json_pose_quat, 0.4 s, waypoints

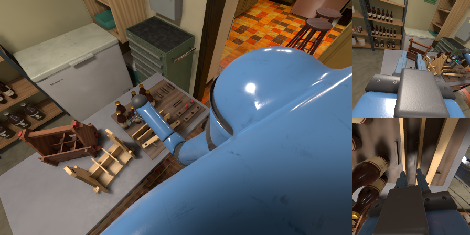R 514 -249 113, 6 -4 -100, -98 -22 -5, 30. L 270 403 445, 96 -24 -13, -24 -97 5, 26. Base. Camera 78 -50 878, 37 -39 -84, -72 -69 0
{"right": {"position": [0.514, -0.249, 0.113], "rotation": [0.004, -0.779, 0.626, -0.034], "gripper": 0.030}, "left": {"position": [0.270, 0.403, 0.445], "rotation": [0.097, 0.747, -0.074, 0.653], "gripper": 0.026}, "base": [0.000, 0.000, 0.000]}

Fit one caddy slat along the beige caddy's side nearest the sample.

{"right": {"position": [0.541, -0.269, 0.094], "rotation": [0.001, -0.717, 0.697, -0.001]}}
